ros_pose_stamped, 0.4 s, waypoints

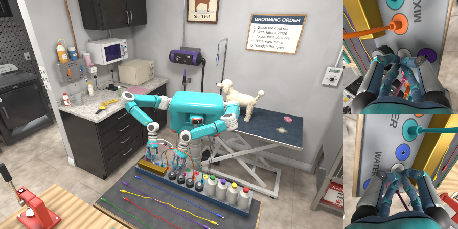R 467 -263 988, 44 2 -90, 67 -67 31, 4, tips 0 -6 120, 11 0 123, 0 11 123, -7 0 122. L 526 -77 989, 38 -19 -90, -89 -32 -31, 5, tips 0 7 121, 11 0 122, 0 -11 123, -7 0 121. Base. Camera 1495 82 1923, -86 -17 -48, -19 98 -1
right_pose: {position: {x: 0.4674, y: -0.2628, z: 0.9879}, orientation: {x: 0.891, y: 0.395, z: 0.209, w: 0.080}}
right_gripper: {position: 0.0039}
right_thumb: {thumb_x: 0.0000, thumb_y: -0.0061, thumb_z: 0.1202}
right_index: {index_x: 0.0112, index_y: 0.0000, index_z: 0.1227}
right_middle: {middle_x: 0.0000, middle_y: 0.0112, middle_z: 0.1225}
right_ring: {ring_x: -0.0070, ring_y: 0.0000, ring_z: 0.1217}
left_pose: {position: {x: 0.5261, y: -0.0773, z: 0.9885}, orientation: {x: -0.785, y: 0.580, z: -0.217, w: 0.038}}
left_gripper: {position: 0.0050}
left_thumb: {thumb_x: 0.0000, thumb_y: 0.0071, thumb_z: 0.1207}
left_index: {index_x: 0.0111, index_y: 0.0000, index_z: 0.1222}
left_middle: {middle_x: 0.0000, middle_y: -0.0113, middle_z: 0.1225}
left_ring: {ring_x: -0.0071, ring_y: 0.0000, ring_z: 0.1214}
base: {forward: 0.0000, left: 0.0000, turn_left: 0.000}

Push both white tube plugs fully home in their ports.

right_pose: {position: {x: 0.4661, y: -0.2628, z: 0.9888}, orientation: {x: 0.891, y: 0.396, z: 0.210, w: 0.080}}
right_gripper: {position: 0.0332}
right_thumb: {thumb_x: 0.0000, thumb_y: -0.0225, thumb_z: 0.1234}
right_index: {index_x: 0.0233, index_y: 0.0000, index_z: 0.1229}
right_middle: {middle_x: 0.0000, middle_y: 0.0234, middle_z: 0.1227}
right_ring: {ring_x: -0.0225, ring_y: 0.0000, ring_z: 0.1235}
left_pose: {position: {x: 0.5254, y: -0.0765, z: 0.9888}, orientation: {x: -0.784, y: 0.580, z: -0.218, w: 0.039}}
left_gripper: {position: 0.0448}
left_thumb: {thumb_x: 0.0000, thumb_y: 0.0283, thumb_z: 0.1233}
left_index: {index_x: 0.0295, index_y: 0.0000, index_z: 0.1230}
left_middle: {middle_x: 0.0000, middle_y: -0.0296, middle_z: 0.1237}
left_ring: {ring_x: -0.0284, ring_y: 0.0000, ring_z: 0.1235}
